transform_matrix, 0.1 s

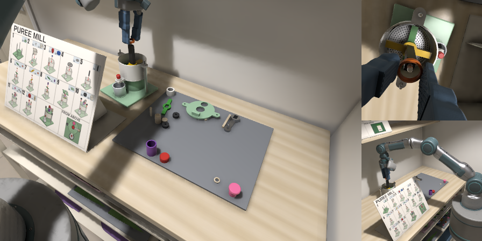R 670 251 220, -13 1 -99, -99 9 13, 30. Base. Camera 113 -322 546, 64 36 -68, 54 -84 6
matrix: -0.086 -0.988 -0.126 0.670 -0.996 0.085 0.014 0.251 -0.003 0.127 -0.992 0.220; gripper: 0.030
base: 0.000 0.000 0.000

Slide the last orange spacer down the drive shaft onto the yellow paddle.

matrix: -0.087 -0.988 -0.126 0.670 -0.996 0.086 0.014 0.251 -0.003 0.127 -0.992 0.215; gripper: 0.028
